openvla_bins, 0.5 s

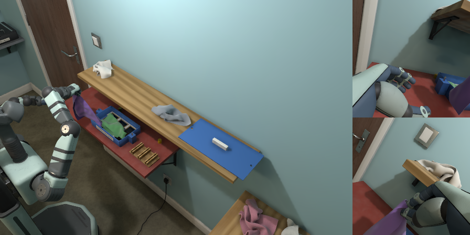R -595 -142 1661, -7 35 93, 52 -79 34, 0, tips 14 37 103, 18 43 106, 4 38 104, -11 38 102. L -758 -85 1837, 84 54 -4, -46 68 -58, 46, tips 13 -10 104, 18 -69 105, 3 -69 105, -10 -70 102. Base. Camera 2116, 1 -73 -69

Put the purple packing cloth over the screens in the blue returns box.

128 128 128 128 128 128 0 128 128 128 128 128 128 128 128 128 128 128 128 156 154 122 111 121 86 103 128 121 127 128 132 128 128 131 128 128 129 128 128 128 128
